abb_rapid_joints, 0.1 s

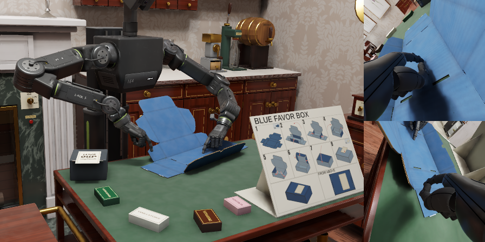R joints 5 84 -38 136 51 -35 16, 352 -237 52, 2 1 -100, 73 68 2, 0, tips 28 65 79, 24 92 102, 5 34 53, -8 31 49, -18 32 46. L joints 46 45 -69 97 90 -48 -47, 460 94 -1, 1 -12 -99, -15 98 -12, 0, tips 28 -66 80, 24 -98 99, 5 -33 54, -8 -32 50, -19 -31 45. Torso joints 693. Base. Camera 1396 -1247 556, -62 75 -26, 76 65 4
T_ROB_R: MoveAbsJ [5.3,84.4,-37.6,135.6,51.3,-35.2,15.7], vmax, fine, tool0;
T_ROB_R: g_MoveTo 0.0;
T_ROB_R: Set_thumb [27.8,65.4,79.4];
T_ROB_R: Set_index [24.0,91.9,101.9];
T_ROB_R: Set_middle [4.8,34.0,53.5];
T_ROB_R: Set_ring [-8.0,31.5,49.1];
T_ROB_R: Set_little [-18.5,31.6,46.1];
T_ROB_L: MoveAbsJ [46.3,45.3,-69.3,97.1,90.2,-47.5,-47.0], vmax, fine, tool0;
T_ROB_L: g_MoveTo 0.0;
T_ROB_L: Set_thumb [27.8,-65.6,79.5];
T_ROB_L: Set_index [24.4,-98.0,99.4];
T_ROB_L: Set_middle [4.8,-33.4,53.7];
T_ROB_L: Set_ring [-8.4,-32.0,49.6];
T_ROB_L: Set_little [-18.5,-31.0,45.4];
Set_torso [693.2];
Set_base [0.0,0.0,0.0];

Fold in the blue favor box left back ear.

T_ROB_R: MoveAbsJ [-2.5,86.1,-40.2,142.1,29.1,-37.1,37.9], vmax, fine, tool0;
T_ROB_R: Set_thumb [27.8,65.3,79.8];
T_ROB_R: Set_index [23.9,91.9,102.2];
T_ROB_R: Set_middle [4.8,34.0,53.4];
T_ROB_R: Set_ring [-8.1,31.5,49.0];
T_ROB_R: Set_little [-18.4,31.8,46.4];
T_ROB_L: MoveAbsJ [46.9,44.6,-70.3,96.8,88.1,-48.1,-45.2], vmax, fine, tool0;
T_ROB_L: Set_thumb [28.0,-65.7,79.3];
T_ROB_L: Set_index [24.4,-90.0,102.9];
T_ROB_L: Set_middle [4.7,-33.6,54.3];
T_ROB_L: Set_ring [-8.2,-31.6,49.7];
T_ROB_L: Set_little [-18.3,-31.0,45.3];
